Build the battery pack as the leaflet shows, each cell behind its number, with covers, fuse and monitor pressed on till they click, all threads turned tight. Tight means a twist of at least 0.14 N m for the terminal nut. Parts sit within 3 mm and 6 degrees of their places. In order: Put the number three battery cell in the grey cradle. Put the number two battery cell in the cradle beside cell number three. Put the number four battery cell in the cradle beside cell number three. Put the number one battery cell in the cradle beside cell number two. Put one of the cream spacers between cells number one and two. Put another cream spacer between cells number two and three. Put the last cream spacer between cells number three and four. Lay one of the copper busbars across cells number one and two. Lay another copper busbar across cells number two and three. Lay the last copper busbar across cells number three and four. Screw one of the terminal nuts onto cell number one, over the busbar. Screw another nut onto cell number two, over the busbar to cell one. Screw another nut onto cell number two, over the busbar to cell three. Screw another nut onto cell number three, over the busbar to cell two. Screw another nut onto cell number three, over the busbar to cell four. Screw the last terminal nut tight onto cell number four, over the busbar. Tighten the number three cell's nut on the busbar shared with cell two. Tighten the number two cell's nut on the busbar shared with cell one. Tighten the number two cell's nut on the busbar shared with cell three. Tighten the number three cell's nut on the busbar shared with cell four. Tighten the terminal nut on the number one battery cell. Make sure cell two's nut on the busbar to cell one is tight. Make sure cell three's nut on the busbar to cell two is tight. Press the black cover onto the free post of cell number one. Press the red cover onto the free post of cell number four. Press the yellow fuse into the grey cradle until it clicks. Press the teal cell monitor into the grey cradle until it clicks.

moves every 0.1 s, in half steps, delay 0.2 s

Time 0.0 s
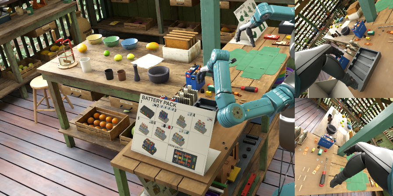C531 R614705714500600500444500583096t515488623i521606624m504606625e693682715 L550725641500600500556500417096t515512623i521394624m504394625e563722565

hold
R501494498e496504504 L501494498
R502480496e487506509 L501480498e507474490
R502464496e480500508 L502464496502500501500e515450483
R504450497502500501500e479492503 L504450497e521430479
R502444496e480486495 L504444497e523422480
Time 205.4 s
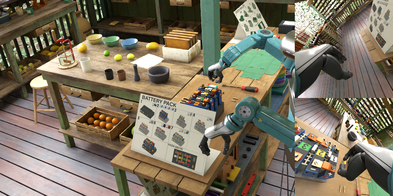C531 R566745683500600500442500582004t518534607i518561608m507543574e637700708 L536711496500600500598500478043t515482625i521424626m505424626e616690453

R550542619501568498500
R549556613501564498500
R544576600500558500500
R538592586502550501500
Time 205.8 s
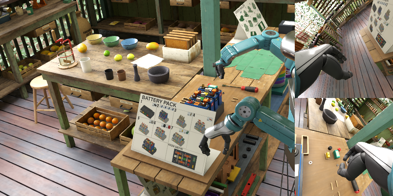C531 R577753707500600499488501599004t518534607i518561608m507543574e646704712 L536711496500600500598500478043t515482625i521424626m505424626e616690453

R527604563503536499500
R516602539503522499500e494524499
R507584517e492516498
R504558506
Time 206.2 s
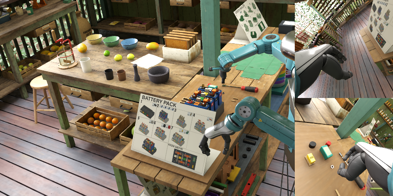C531 R584772723500600499520500598004t518534607i518561608m507543574e650711713 L536711496500600500598500478043t515482625i521424626m505424626e616690453

R502532501500500500500
hold
hold
hold
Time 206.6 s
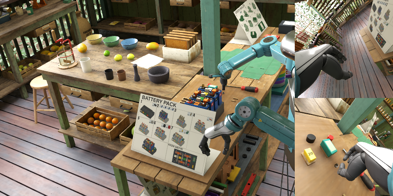C531 R585783725500600500522500598004t518534607i518561608m507543574e648714713 L536711496500600500598500478043t515482625i521424626m505424626e616690453

R498518499499502502500t499494500i499505500
R500534500
R500538500502502501500
R500532500
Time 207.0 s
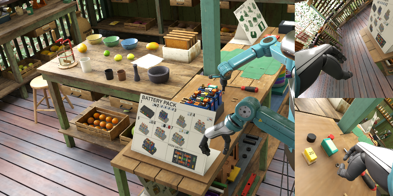C531 R584785725500600499523501597008t518531607i518563608m507543574e648714712 L536711496500600500598500478043t515482625i521424626m505424626e616690453

R500528500
R500522500
R500514500
hold
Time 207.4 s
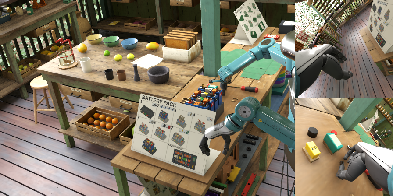C531 R584792725500600500523500597012t517528607i517566608m507543574e646717712 L536711496500600500598500478043t515482625i521424626m505424626e616690453

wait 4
Ri500501500
hold
hold
hold
Rt500505499i500495500
hold
Ri501495500
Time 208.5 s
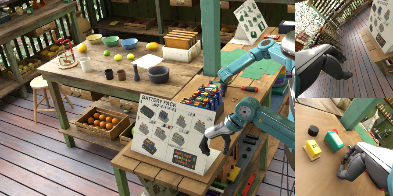C531 R584793725499600500523500597012t517528607i517566608m507543574e646717712 L536711496500600500598500478043t515482625i521424626m505424626e616690453

Ri501495500
Rt500501500i500495500
Rt500501500i500495500
Ri500499500
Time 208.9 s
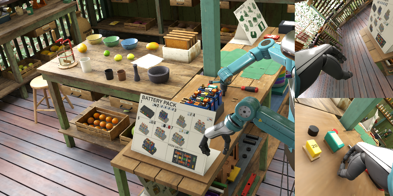C531 R585793725499600500523500597004t517533606i518560608m507543574e646717712 L536711496500600500598500478043t515482625i521424626m505424626e616690453

Ri500499499
Rt501503499i501497498m500500497
Rt501504498i501495497
Rm500500497
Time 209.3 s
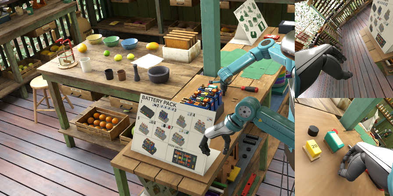C531 R584793725499600500523500597003t517533606i518558608m507543574e646717712 L536711496500600500598500478043t515482625i521424626m505424626e616690453

Rt501505498i501494498m500500497
Rt500505498m500500497
Rm500500497
Ri501494497m500500497
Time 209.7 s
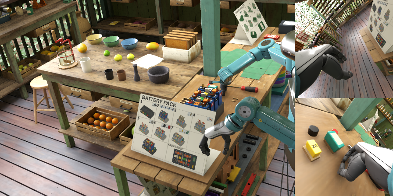C531 R584793725499600500523500597002t518534606i519558608m507543570e646717712 L536711496500600500598500478043t515482625i521424626m505424626e616690453

hold
Rm500500497
hold
hold
Rm500501498
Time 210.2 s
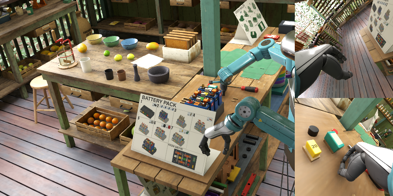C531 R584793725499600500523500597002t518534606i519557608m507543565e646717712 L536711496500600500598500478043t515482625i521424626m505424626e616690453

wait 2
R500494500
R498484499
R500470496
R499456488500496500500
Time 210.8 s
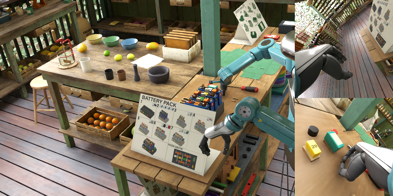C531 R585792725500600500523500597002t518534606i519557608m507544563e646717712 L536711496500600500598500478043t515482625i521424626m505424626e616690453

R500436469500486500500
R497420447500478500500e520472505
R496410427500470500500e510468503
R493408414499464497500
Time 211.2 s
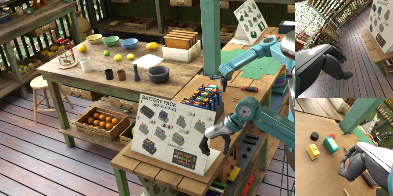C531 R584781720499600501517500599002t518534606i519557608m507544563e648715713 L536711496500600500598500478043t515482625i521424626m505424626e616690453

R487410409499460497500
R477408406498456499500
R467412405500452500500
R453418410500448500500
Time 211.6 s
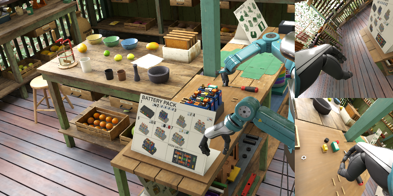C531 R582762703499600500491499600002t518534606i519557608m507544563e649709713 L536711496500600500598500478043t515482625i521424626m505424626e616690454

R434428416499444497500
R417436425498442499500e446458473
R399454439500442500500
R387472453500442500500
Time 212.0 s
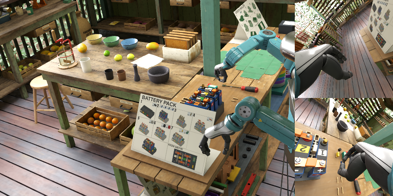C531 R571746685500600500454500589002t518534606i519557608m507544563e641702710 L536711496500600500598500478043t515482625i521424626m505424626e616690454

R384496469500446500500
R391510482499454502500
R425528490499468502500
R458536495498482504500
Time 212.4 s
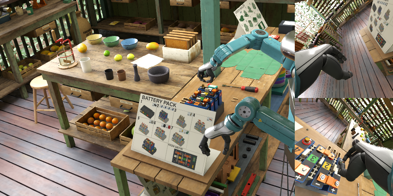C531 R549741676501600501424500565002t518534606i519557608m507544563e629698703 L536711496500600500598500478043t515482625i521424626m505424626e616690453

R482528500
hold
hold
hold
